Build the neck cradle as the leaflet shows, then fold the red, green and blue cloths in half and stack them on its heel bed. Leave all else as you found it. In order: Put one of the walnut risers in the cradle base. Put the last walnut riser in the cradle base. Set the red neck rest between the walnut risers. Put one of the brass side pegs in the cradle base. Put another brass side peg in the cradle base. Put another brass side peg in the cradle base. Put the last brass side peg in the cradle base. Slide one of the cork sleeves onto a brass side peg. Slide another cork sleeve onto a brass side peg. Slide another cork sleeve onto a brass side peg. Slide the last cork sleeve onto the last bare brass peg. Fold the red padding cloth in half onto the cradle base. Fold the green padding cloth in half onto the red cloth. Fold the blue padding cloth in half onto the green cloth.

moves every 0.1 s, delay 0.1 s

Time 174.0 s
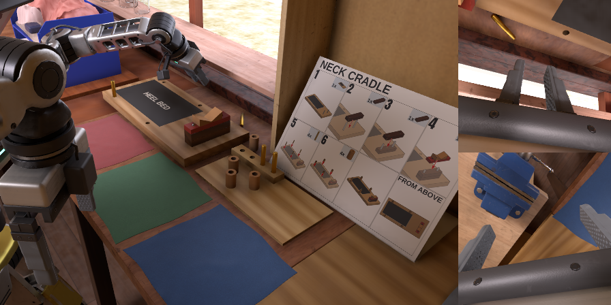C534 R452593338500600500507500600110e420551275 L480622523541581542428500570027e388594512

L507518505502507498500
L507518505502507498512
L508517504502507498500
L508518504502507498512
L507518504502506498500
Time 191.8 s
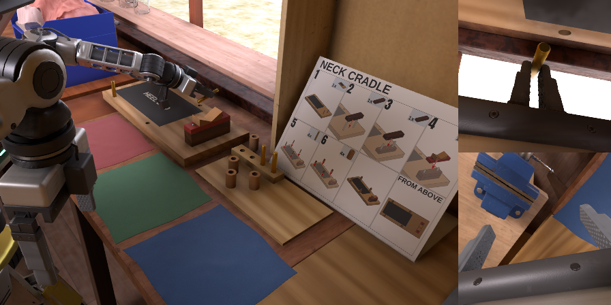C534 R452593338500600500507500600110e420551275 L485639539571556542449500586011e375593510

hold
hold
L499499500498498499500
L498499499496496498500
L497499499494494496500
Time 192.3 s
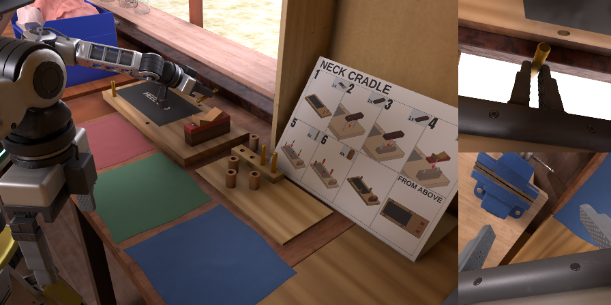C534 R452593338500600500507500600110e420551275 L485638539571556542447503585011e375593510

L496499500492492495500
L495498500490491494500
L495498500489490493500
L494499500489489493500
L495498499489490493500
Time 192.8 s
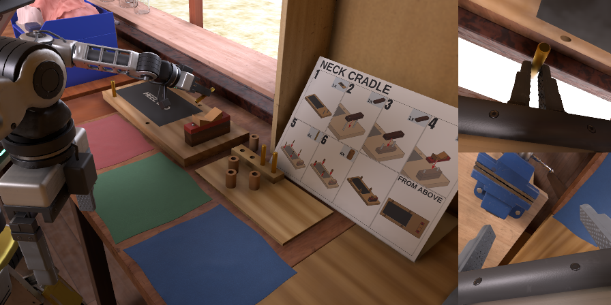C534 R452593338500600500507500600110e420551275 L482638538570556544436522573011e373595509

L495498499489490493500
L495498500488489493500e496508498
L495499500488489493500e496508498
L495499500489490493500e497507498
L496499500489490493500e496507498
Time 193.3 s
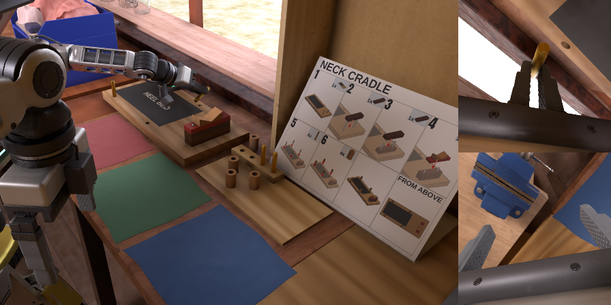C534 R452593338500600500507500600110e420551275 L479637538568557546427547550011e370599508

L496498500489490493500e497507498
L497499500489490493500
L498499500489490492500
L498499500489489492500
L498499501489489492500
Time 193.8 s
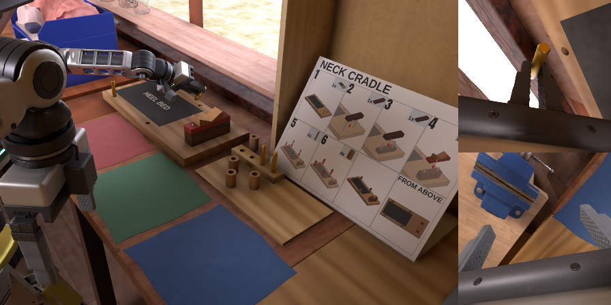C534 R452593338500600500507500600110e420551275 L478636538567557546428563527011e369602507

L498499501489490492500
L498500501489490492500
L498500500489490493500
L499499500489490493500e500511498
L499499500489490492500
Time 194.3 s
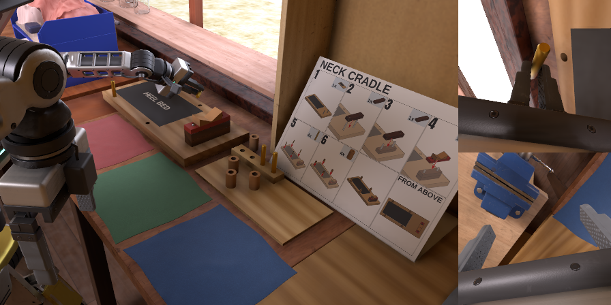C534 R452593338500600500507500600110e420551275 L477636539566558547436577495011e369606506

L499500500489490492500
L498500500490489492500
L499499500489489492500
L499500501489490492500
L499500501489490493500
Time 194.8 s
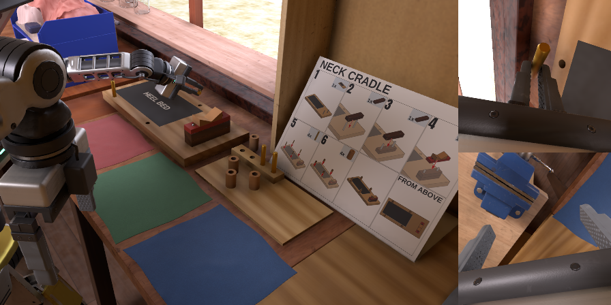C534 R452593338500600500507500600110e420551275 L476636539566558548450581470011e369610505

L499500501489490493500
L500500500489490492500
L500500500490489492500
L500500500490489492500e503510498
L500500500490490492500
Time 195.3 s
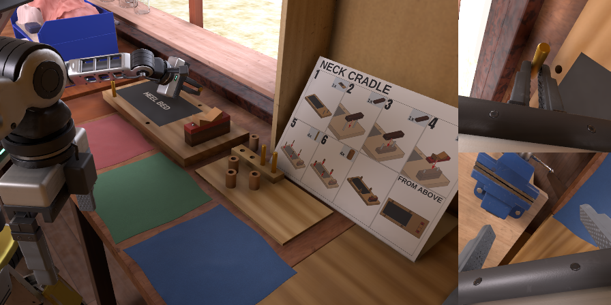C534 R452593338500600500507500600110e420551275 L476636539564559549469579446011e369613505

L500500501489490492500
L500500501489489492500
L500501501490489492500
L500501501490489492500
L500501500490490492500
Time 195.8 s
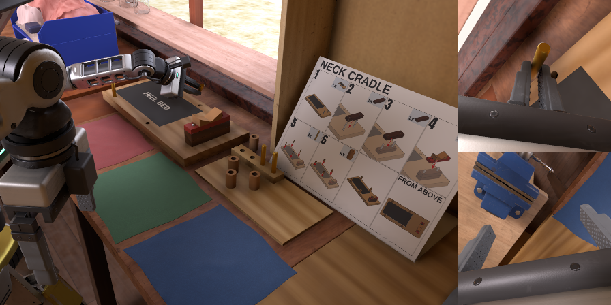C534 R452593338500600500507500600110e420551275 L476636539563559550493569428011e371617504

L501500500490490491500e504511497
L501501500490489492500
L501501500489489492500
L500501501489490492500
L500501501490490492500
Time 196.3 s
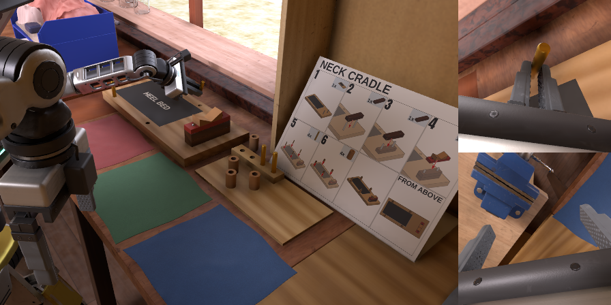C534 R452593338500600500507500600110e420551275 L477637540562560551520550416011e373622503

L500501500490489492500
L501501500490489492500e505512496
L501501500490489491500
L500502500490489491500
L500502499490490492500
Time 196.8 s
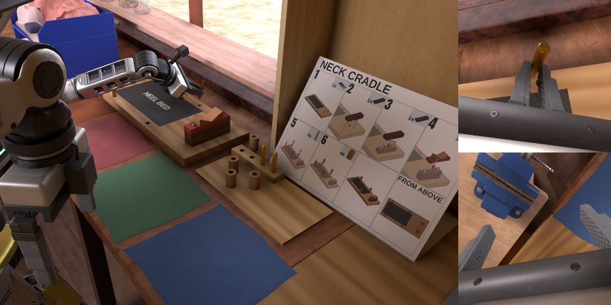C534 R452593338500600500507500600110e420551275 L477638540561560552542531415011e375626501

L500503498490490492500
L500503499490490492500e502504498
L500503499491490492500e499498501
L500502499492491493500
L500502499494493494500
